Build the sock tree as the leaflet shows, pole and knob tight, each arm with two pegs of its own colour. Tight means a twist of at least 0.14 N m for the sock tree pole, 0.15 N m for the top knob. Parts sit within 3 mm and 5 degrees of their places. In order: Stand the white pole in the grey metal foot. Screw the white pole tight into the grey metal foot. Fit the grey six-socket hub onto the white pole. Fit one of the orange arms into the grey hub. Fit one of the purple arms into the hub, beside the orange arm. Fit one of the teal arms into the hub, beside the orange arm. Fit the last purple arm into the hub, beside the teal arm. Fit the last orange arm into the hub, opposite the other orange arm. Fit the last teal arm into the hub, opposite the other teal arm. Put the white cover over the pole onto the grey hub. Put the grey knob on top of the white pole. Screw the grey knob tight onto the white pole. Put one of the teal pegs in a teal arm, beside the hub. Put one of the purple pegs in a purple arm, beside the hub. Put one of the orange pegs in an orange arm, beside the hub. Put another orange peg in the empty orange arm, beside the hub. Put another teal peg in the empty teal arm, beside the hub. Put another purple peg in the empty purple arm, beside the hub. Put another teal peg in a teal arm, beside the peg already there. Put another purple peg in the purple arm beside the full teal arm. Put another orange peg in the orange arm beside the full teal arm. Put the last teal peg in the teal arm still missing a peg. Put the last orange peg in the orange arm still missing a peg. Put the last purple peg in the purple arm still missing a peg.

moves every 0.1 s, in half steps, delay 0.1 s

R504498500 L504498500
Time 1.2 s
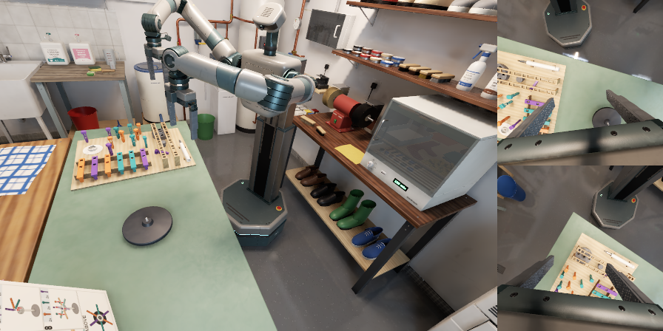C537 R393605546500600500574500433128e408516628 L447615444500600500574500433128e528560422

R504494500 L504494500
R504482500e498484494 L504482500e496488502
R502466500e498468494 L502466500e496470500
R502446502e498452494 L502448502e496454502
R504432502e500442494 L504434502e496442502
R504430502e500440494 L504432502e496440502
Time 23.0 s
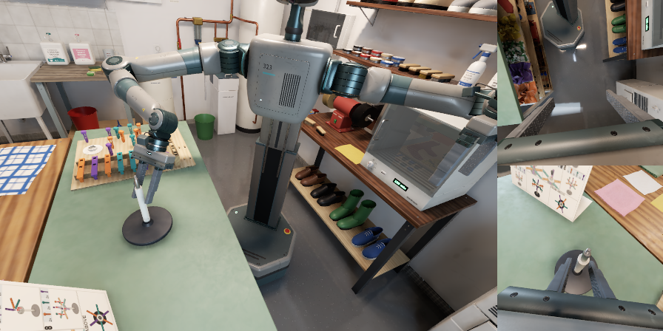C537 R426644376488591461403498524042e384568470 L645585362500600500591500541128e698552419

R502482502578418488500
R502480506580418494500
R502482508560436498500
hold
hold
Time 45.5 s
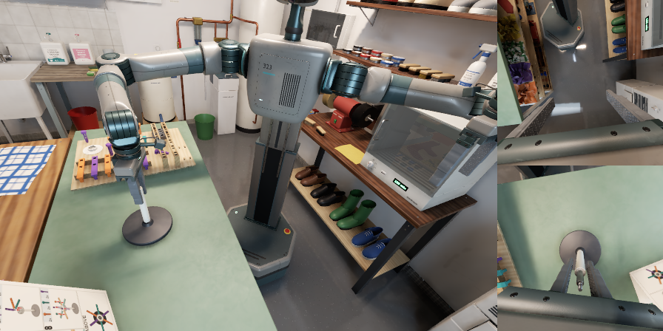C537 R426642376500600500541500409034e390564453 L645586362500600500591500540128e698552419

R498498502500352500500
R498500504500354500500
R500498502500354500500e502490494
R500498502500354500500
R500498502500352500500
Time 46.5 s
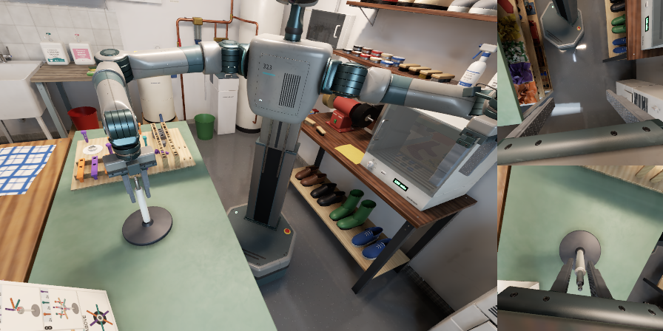C537 R426642376500600500562500578034e390562453 L645585362500600500591500540128e698552419

R500500502500352500500e502496496
R500500502500352500500
R498498502498352500500
R498498502498352500500e502490494
R498498504498352500500
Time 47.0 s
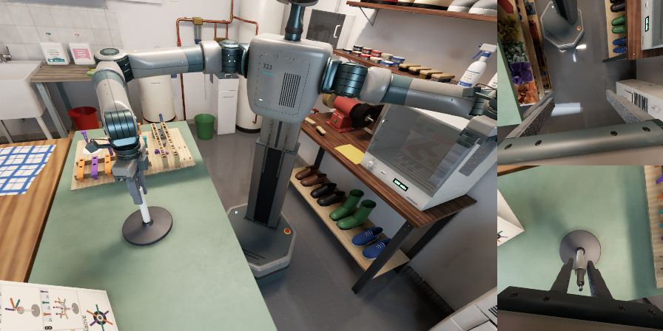C537 R426642376500600500465500594034e390561453 L645586362500600500591500540128e698552419

R500498504500354500500
R500498504500354500500
R500498502500354500500
R498498502500352500500e502494496
R498498502500352500500
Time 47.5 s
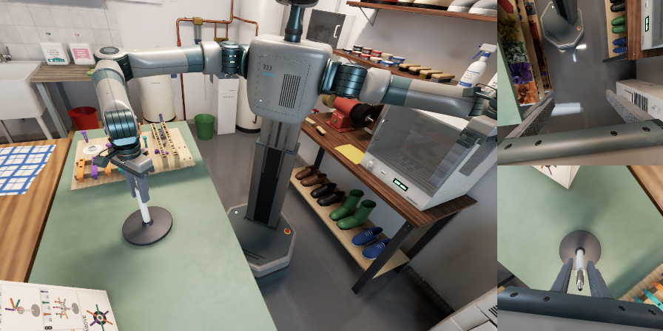C537 R426642376500600500404500529034e390560453 L645585362500600500591500540128e698553418

R500498502500376500500
R500500504500420500500
hold
hold
R498498502500498500479
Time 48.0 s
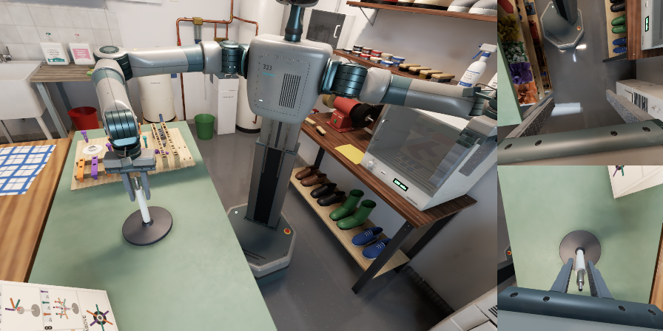C537 R426642376500600500403500474034e390559452 L645586362500600500591500540128e698553419

hold
hold
hold
R500498502498524500500
R500498502498564500500
R500498502498602500490e502498496
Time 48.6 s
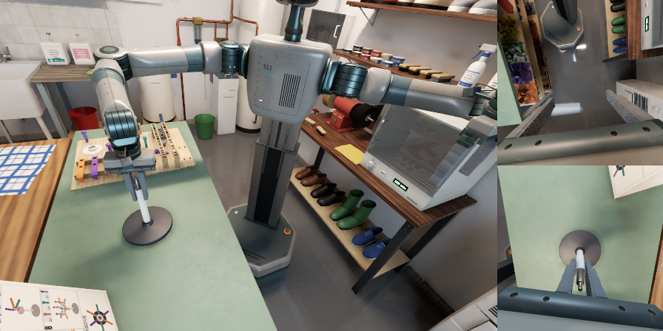C537 R426642376500600500402500479021e390560452 L645585362500600500591500540128e698553418

R500498502498626500500
R500498502498634500500
R498498502498636500500
R498498502498636500500e500504500
R498498502498638500500
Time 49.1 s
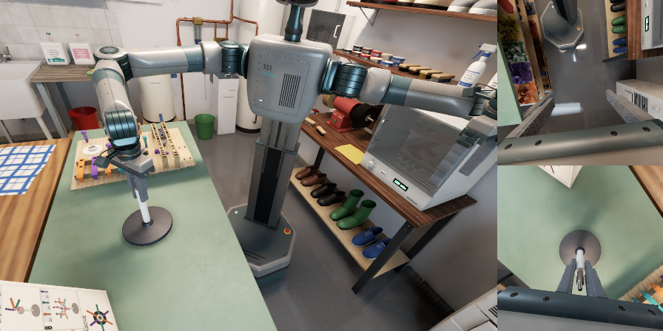C537 R426642376500600500421500561021e390560453 L645586362500600500591500540128e698553419

R498498502500638500500
R498498502500638500500
R498498502500638500500e502506498
R498498502500638500500
R498498502500638500500
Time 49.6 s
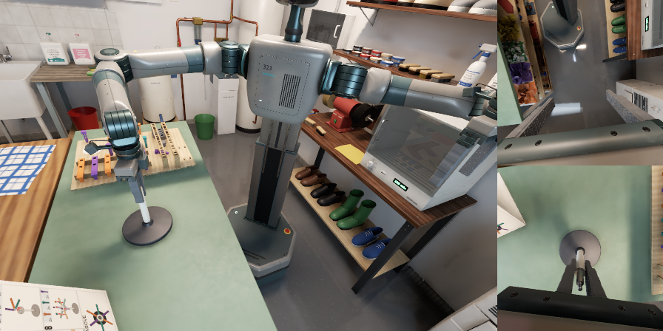C537 R426642376500600500504500600021e390561453 L645585362500600500591500540128e698553419

R498498502500638500500e502500496
R498498502500636500500
R498498502500636500500
R498498504500636500500
R498498504500638500500
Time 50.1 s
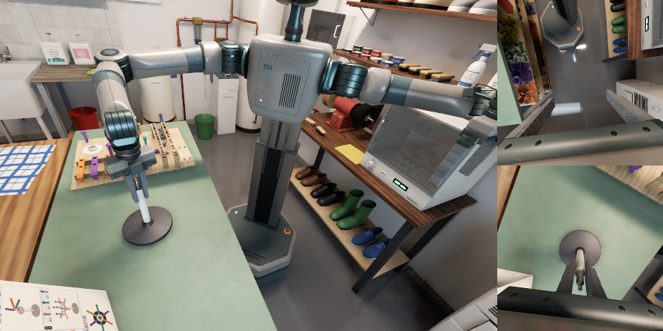C537 R426642376500600500584500554021e390562453 L645586362500600500591500540128e698553419

R498498504500638500500e502506498
R498498504500638500500
R500498504500638500500
R500498504500638500500e502502496
R500498504500638500500
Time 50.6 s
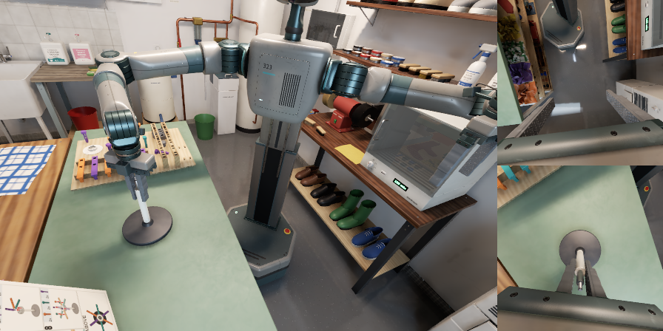C537 R426642376500600499589500454021e390564453 L645586362500600500591500540128e698552419

R500498504500638500500
R500498504500638500500
R500498504500638500500e502508498
R500498504500636500500
R500498502500636500500e502500496
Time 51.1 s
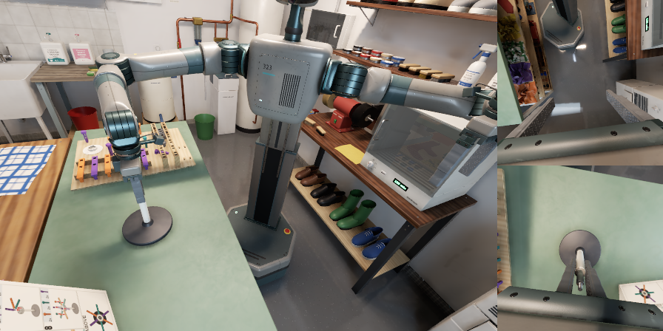C537 R426642376500600500522500403021e390565453 L645585361500600500591500540128e698553419

R500498502500636498500
R500498502500638498500
R500498502500616500500
R500498502500574500500
hold
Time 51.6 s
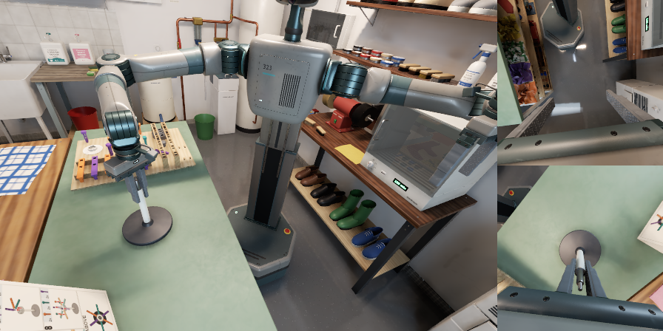C537 R426643376500600500438500422021e390566453 L645585362500600500591500540128e698553419

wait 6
R500496502
hold
hold
R500496502500500500513
hold
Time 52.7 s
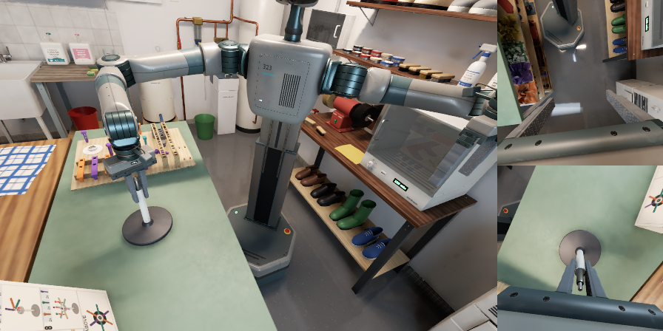C537 R426642376500600500431500428026e390566453 L645585362500600500591500540128e698553418

hold
hold
R498500504500478500500
R498500504500438500500
R498498504500400500500e500490498
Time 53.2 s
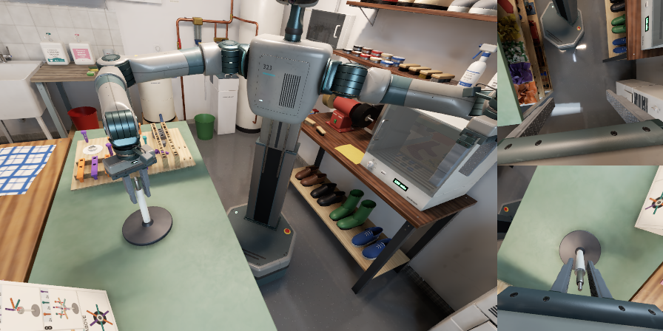C537 R426642376499600500439500421034e391566453 L645586362500600500591500540128e698553419

R500498504500376498500
R500498502500368498500
R500498502500366500500
R498498502500364500500e502494496
R498498504500364500500
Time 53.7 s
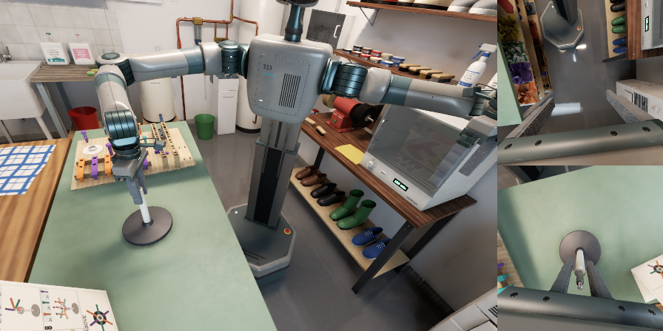C537 R426642376500600500523500403034e390565453 L645586362500600500591500540128e698553419

R498498504500364500500
R500500504500364500500e502490494
R500500502500364500500
R500498502500364500500
R500498502500364500500
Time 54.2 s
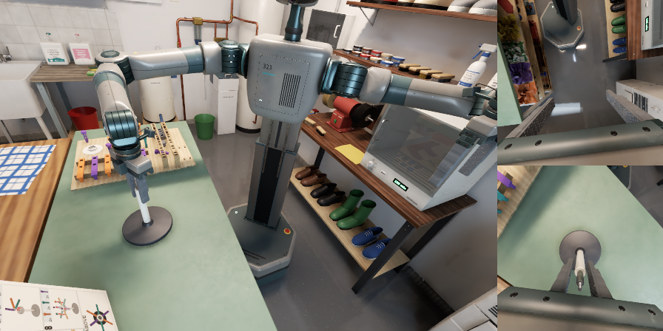C537 R426642376500600500593500462034e390563453 L645586362500600500591500540128e698553419

R498498504500364500500
R498498504500364500500e502496496
R498498502500366500500
R498498502500388500500
R500500502500428500500
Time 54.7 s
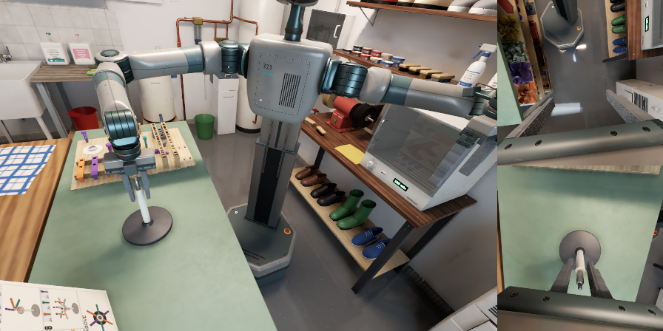C537 R426642376500600500586500551034e390562453 L645585362500600500591500540128e698552419

hold
hold
R498498504498496500479
hold
R498498504500500500500
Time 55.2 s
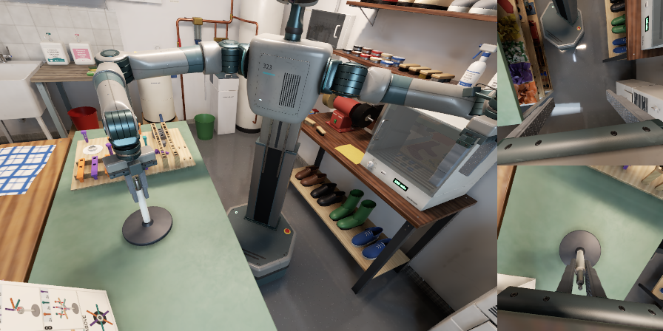C537 R426642376500600500577500564021e390562453 L645586361500600500591500540128e698552419

hold
R498498504500526500500e502498496
R498498504500568500500
R498498504500608500500
R500498504500632500500e502502496
R500498504500642500500
